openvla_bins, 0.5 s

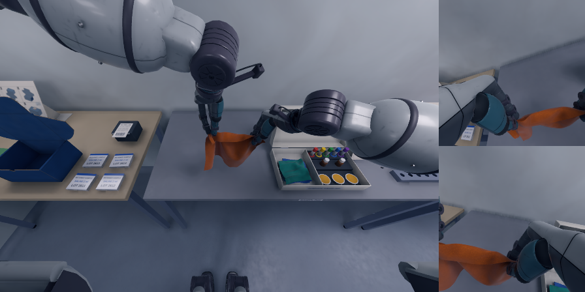R 136 -26 564, -40 62 67, 9 -71 70, 0, tips 20 50 153, 32 62 155, 5 60 154. L -22 -59 494, 7 77 63, 43 55 -72, 0, tips 20 -48 154, 31 -63 155, 6 -61 154. Base. Head 0 50. Camera 670, 0 -64 -77

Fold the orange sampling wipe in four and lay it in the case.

140 136 107 114 144 95 0 128 128 128 128 128 128 128 128 128 130 146 129 126 156 157 0 128 128 128 128 128 128 128 128 128 128 128 128 128 128
